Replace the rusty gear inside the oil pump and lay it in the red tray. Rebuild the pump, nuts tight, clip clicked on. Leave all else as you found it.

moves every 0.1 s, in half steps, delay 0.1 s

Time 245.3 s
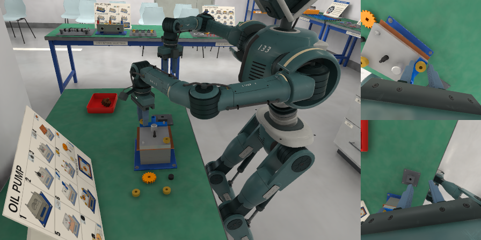C532 R493606530500600500581500559040e535558591 L469632459500600500430500572034e519577403

L500500500500388500500
L500500500500396500500
L500500500501434502500
L500500500
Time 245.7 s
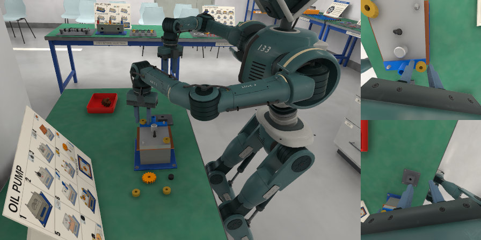C532 R493606530500600500581500559040e535558591 L469632459500600500400500500034e520579403

hold
hold
L500500500500500500466
hold
hold
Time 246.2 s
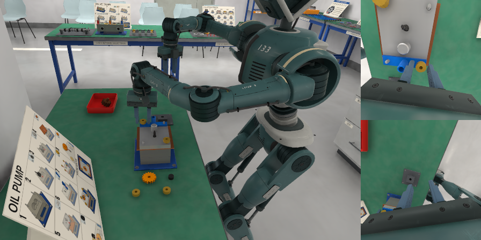C532 R493606530500600500581500559040e535558591 L469632459499600500400499498026e520579403

hold
L500500500500508500500
L500500500499546498500
L500500500499588498500e497490503
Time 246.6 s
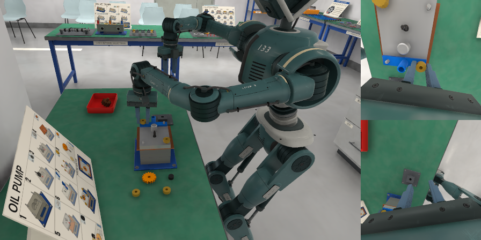C532 R493606530500600500581500559040e535558591 L469632459500600500400500505025e520579403

L500500500500608500500
L500500500500610500500
L500500500497610500500e498490501
L500500500497612500500
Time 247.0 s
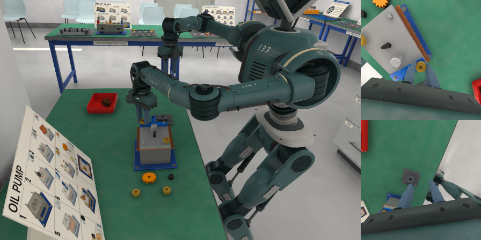C532 R493606530500600500581500559040e535558591 L469632459500600500441500581025e519577403

L500500500498610501500
L500500500498610501500
L500500500497612500500e498488501
L500500500497612500500
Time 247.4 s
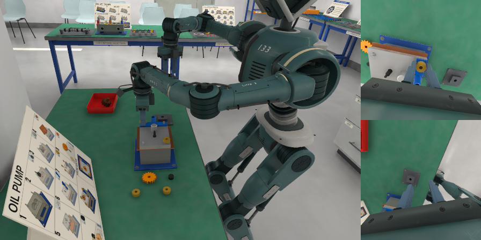C532 R493606530500600500581500559040e535558591 L469632459500600501510500599024e519576402

L500500500497612500500
L500500500498610501500
L500500500498610501500e497492503
L500500500498610501500
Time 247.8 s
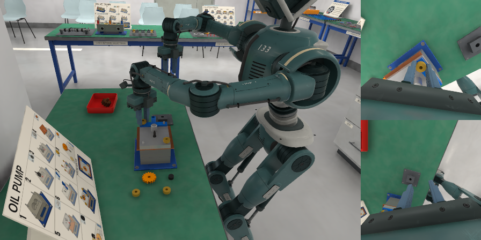C532 R493606530500600500581500559040e535558591 L469632459500600501581499559024e519575403

L500500500498610501500
L500500500497614503500
L500500500497612503500e500488497
L500500500498612501500
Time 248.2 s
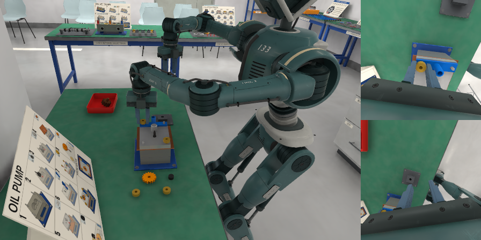C532 R493606530500600500581500559040e535558591 L469632459501600500598499480024e519573403

L500500500500610500500
L500500500500610500500
L500500500498612501500
L500500500498612501500e502492496
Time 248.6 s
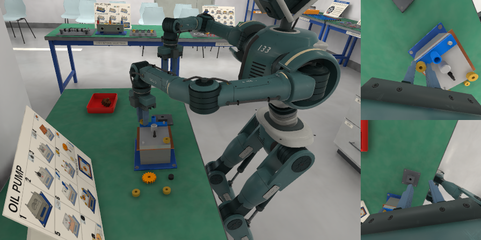C532 R493606530500600500581500559040e535558591 L469633459500600500552500414024e519573403

L500500500500612500500
L500500500500602500500
L500500500500564500500
L500500500500524500500
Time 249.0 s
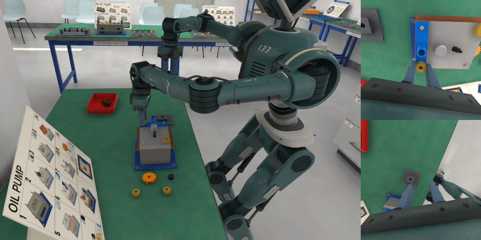C532 R493606530500600500581500559040e535558591 L469633459500600500477500403024e519573403

hold
hold
L500500500500498500510
hold
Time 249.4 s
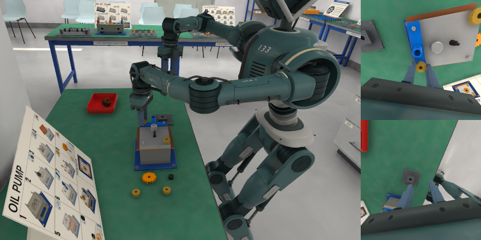C532 R493606530500600500581500559040e535558591 L469633459500600500473500404024e519573403

hold
hold
L500500500500492500500
L500500500500454500500
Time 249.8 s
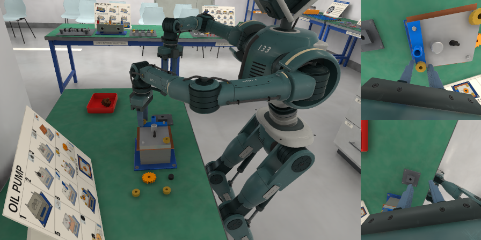C532 R493606530500600500581500559040e535558591 L469633459500600500476500403034e519573403

L500500500500412500500e500496500
L500500500500392500500
L500500500500390500500
L500500500500390500500
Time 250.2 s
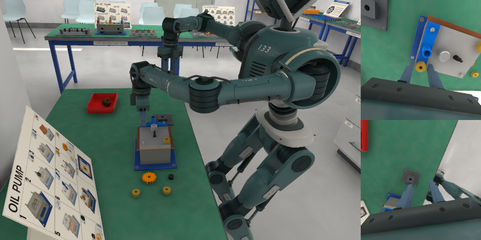C532 R493606530500600500581500559040e535558591 L469633459500600500546500411034e519573403

L500500500500390500500e502500499
L500500500503388500500
L500500500503388500500
L500500500502390499500
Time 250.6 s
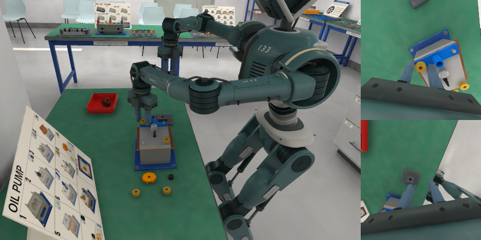C532 R493606530500600500581500559040e535558591 L468632459500600500597501475034e519574402

L501500502499390498500e500500506
L500500500500390500500
L500500500501388502500
L500500497502388499500e500504500
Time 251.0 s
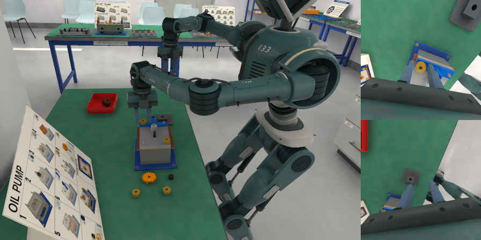C532 R493606530500600500581500559040e535558591 L469633459500600500589500545034e519575403

L500500500502390499500
L500500500500388500500
L501500502500388500500e500504503
L500500500503388500500
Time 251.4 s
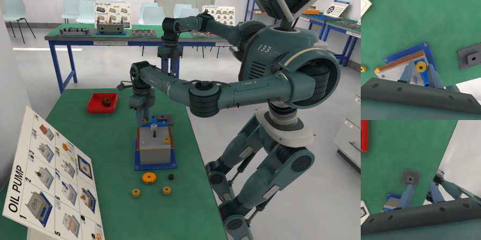C532 R493606530500600500581500559040e535558591 L469633459500600499526501596034e519576403

L500500500503388500500
L500502500502390499500e502502499
L498500501500390500500
L500498500500390500500
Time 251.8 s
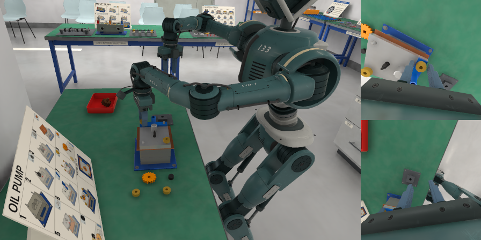C532 R493606530500600500581500559040e535558591 L469633459500600500446500584034e519577403

L500500500502390499500
L499500498501388502500
L500502500500396500500e503502497
L500500500500436500500
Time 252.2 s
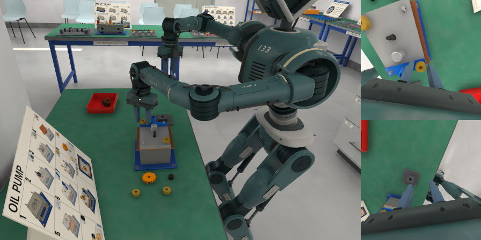C532 R493606530500600500581500559040e535558591 L469633459500600500402500518034e519579403

L500498500500476500500
hold
hold
L500502500500502500465
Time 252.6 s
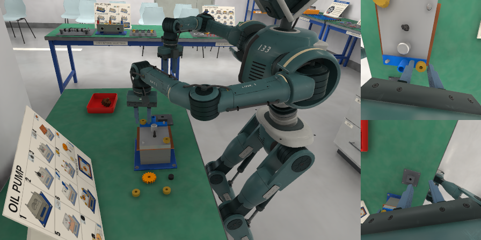C532 R493606530500600500581500559040e535558591 L469632459500600500400500498034e519578403

hold
L500500500500500500500
hold
L500500500500508500500
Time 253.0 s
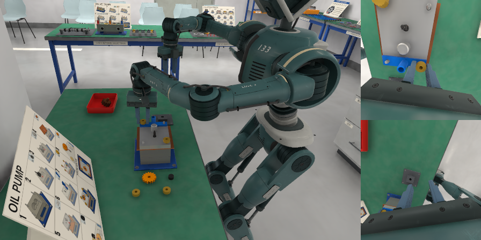C532 R493606530500600500581500559040e535558591 L469633459500600500400500498024e519578403

L500500500500546500500
L500500500500588500500
L500500500500608500500
L500500500498610501500
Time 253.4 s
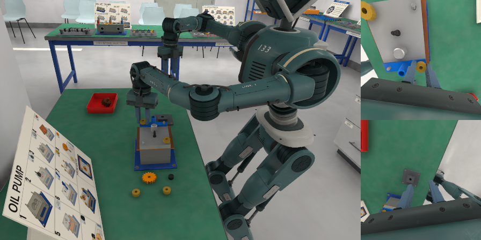C532 R493606530500600500581500559040e535558591 L469633459500600500409500541024e519578403

L500500500498612501500e497490500
L500500500498610501500
L500500500500610500500
L500500500499612498500e498490501
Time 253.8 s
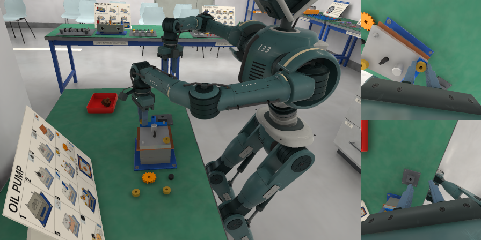C532 R493606530500600500581500559040e535558591 L469633459500600500479500598024e519577403

L500500500497612500500
L500500500498610501500
L500500500498610501500
L500500500498610501500e497492503
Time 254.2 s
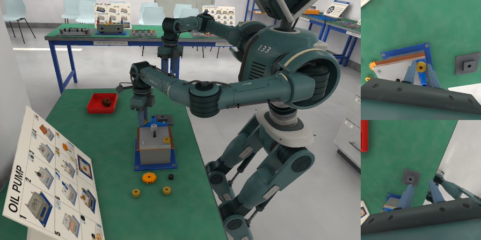C532 R493606530500600500581500559040e535558591 L469633459500600500549500587024e519576402

L500500500498612501500
L500500500498612501500
L500500500498610501500
L500500500498612501500e498492501
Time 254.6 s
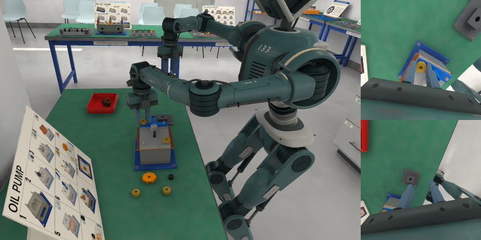C532 R493606530500600500581500559040e535558591 L469633459500600501598499522024e519575402

L500500500497612503500
L500500500497612503500
L500500500498612501500
L500500500500612500500e500490497
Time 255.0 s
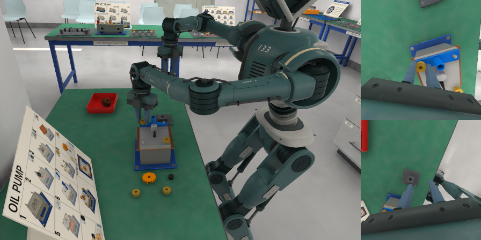C532 R493606530500600500581500559040e535558591 L469633459500600500575500434024e519574403

L500500500500610500500
L500500500500610500500
L500500500498610501500
L500500500498604501500
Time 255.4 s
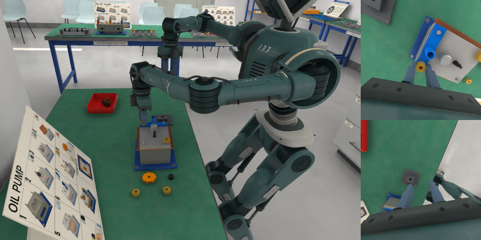C532 R493606530500600500581500559040e535558591 L469633459500600500502500400024e519573403

L500500500500566500500
hold
hold
L500500500500500500500
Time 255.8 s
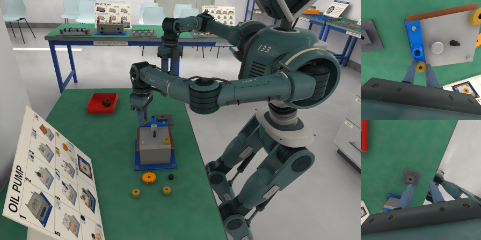C532 R493606530500600500581500559040e535558591 L469633459500600500473500404024e519573402

L500500500500500500510
hold
hold
hold
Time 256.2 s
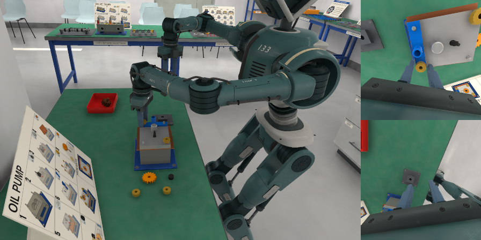C532 R493606530500600500581500559040e535558591 L469633459500600500473500404034e519573402

L500500500500492500500
L500500500500454500500e498492501
L500500500500412500500
L500498500500392500500
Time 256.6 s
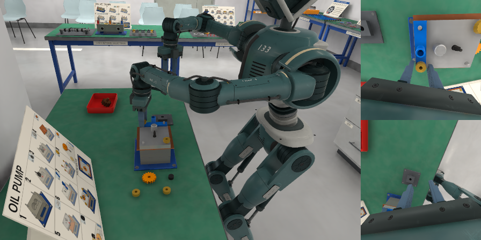C532 R493606530500600500581500559040e535558591 L469633459500600500517500401034e519572403

L500500500502390499500
L500500500502390499500e502504499
L500500500500390500500
L500500500500388500500
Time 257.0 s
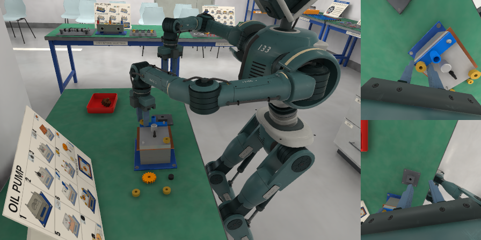C532 R493606530500600500581500559040e535558591 L468633459500600500584500446034e519573403

L501500502500388500500e502498499
L502500499500390500500
L500500500502390499500
L500502500503388500500
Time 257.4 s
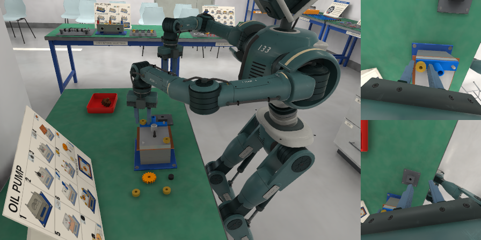C532 R493606530500600500581500559040e535558591 L469633459500600500599500516034e519574403

L500500500500388500500
L500498500500390500500e502498499
L500500500502390499500
L499500498502390499500
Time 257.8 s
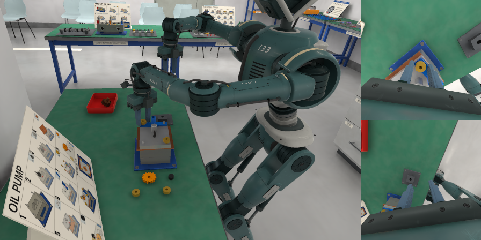C532 R493606530500600500581500559040e535558591 L469633459500600500555500584034e519575403

L500500500500388500500
L501500502500390500500e502502499
L501500502501390502500
L499500498501390502500
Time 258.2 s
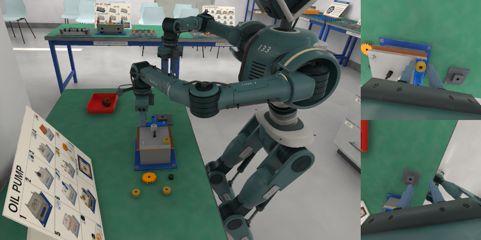C532 R493606530500600500581500559040e535558591 L469633459500600500465500594034e519576403

L499502498502388499500
L500500500502388499500e500504503
L501500502500390500500
L500500500501390502500
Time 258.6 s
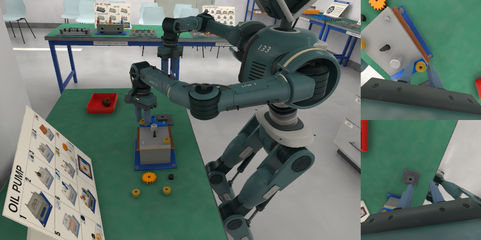C532 R493606530500600500581500559040e535558591 L469633459500600500407500537034e519578403

L500500500503398500500
L499500498500434500500e500500500
hold
L500500500500496500500
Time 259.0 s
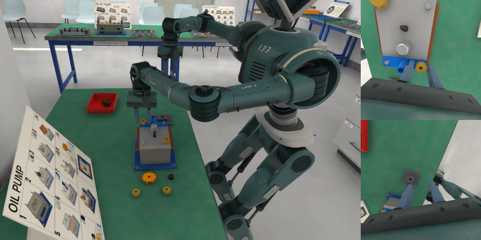C532 R493606530500600500581500559040e535558591 L469633459500600500400500498034e519579403

hold
L500500500
L500500500500502500466
hold
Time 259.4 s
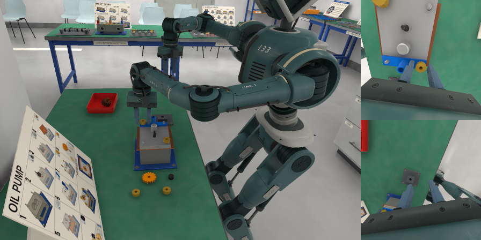C532 R493606530500600500581500559040e535558591 L469633459500600500400500498029e519579403

L500500500
hold
L500500500500506500500
L500500500500544500500
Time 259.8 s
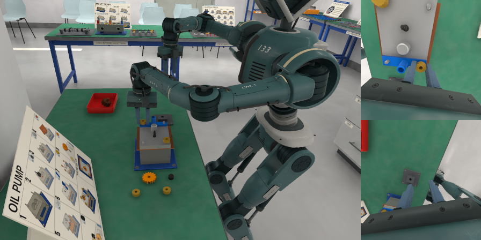C532 R493606530500600500581500559040e535558591 L469633459500600500400500500024e519579403

L500500500500586500500
L500500500498604501500
L500500500498608501500e497488500
L500500500498610501500
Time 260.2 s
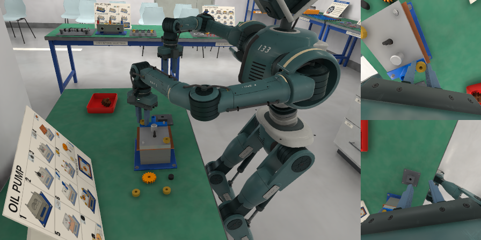C532 R493606530500600500581500559040e535558591 L469633459500600500432500573024e519578403

L500500500500610500500
L500500500497610500500
L500500500497608500500e498488501
L500500500498608501500
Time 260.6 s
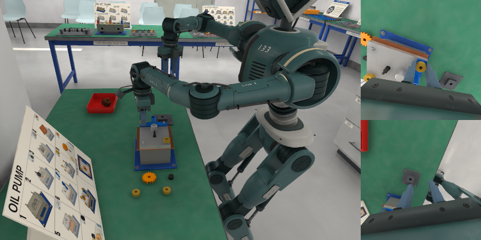C532 R493606530500600500581500559040e535558591 L469633459500600500496500600024e519576403

L500500500498610501500
L500500500497610500500
L500500500497610500500
L500500500498608501500e497492503
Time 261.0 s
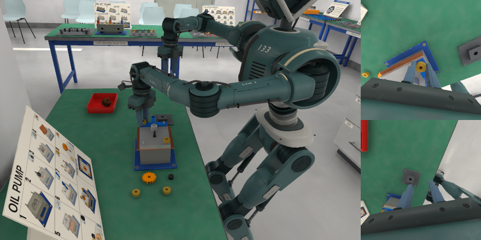C532 R493606530500600500581500559040e535558591 L469633459501600500577499563024e519576403

L500500500498608501500
L500500500498610501500
L500500500498610501500e498492501
L500500500498608501500
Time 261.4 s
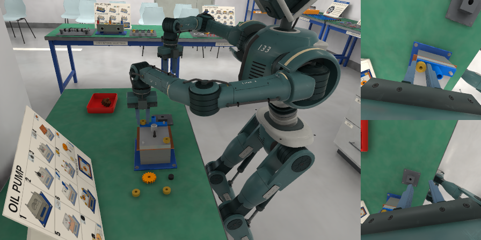C532 R493606530500600500581500559040e535558591 L469633459501600500599499487024e519574403

L500500500500610503500
L500500500500610503500
L500500500500610503500e500492494
L500500500500610503500
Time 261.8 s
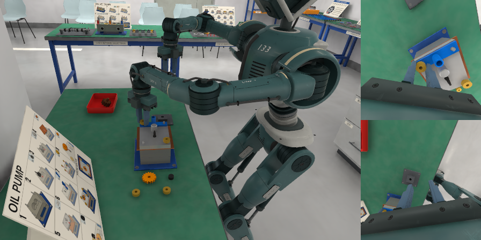C532 R493606530500600500581500559040e535558591 L469633459501600500566500425024e519573403

L500500500498610501500
L500500500498610501500
L500500500500612500500e498494501
L500500500500610500500
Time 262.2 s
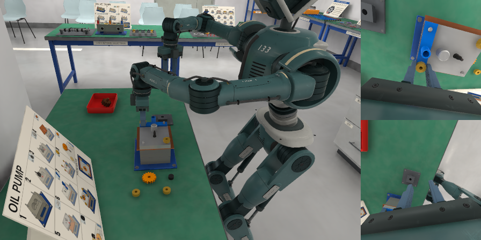C532 R493606530500600500581500559040e535558591 L469633459500600500492500400025e519572403

L500500500500606500500
L500500500500568500500
L500500500500524500500
hold
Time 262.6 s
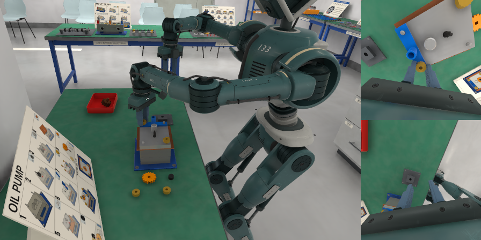C532 R493606530500600500581500559040e535558591 L469633459500600500446500416024e519572403

hold
L500500500500502500516
hold
hold
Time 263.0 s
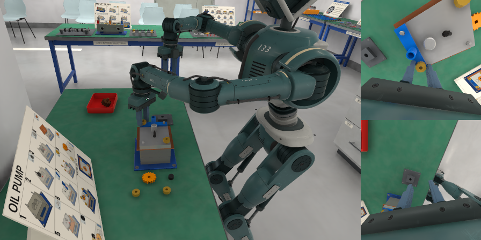C532 R493606530500600500581500559040e535558591 L469633459500600500445500416040e519572403

hold
L500498500
L500488500
L500472500500498500500
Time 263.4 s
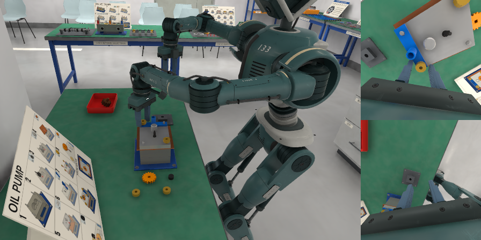C532 R493606530500600500581500559040e535558591 L469632459500600500445500417040e519572402

L500448497500496500500
L499434493500490500500
L500444479500470500500e503466479
L502468462502448499500e507478465
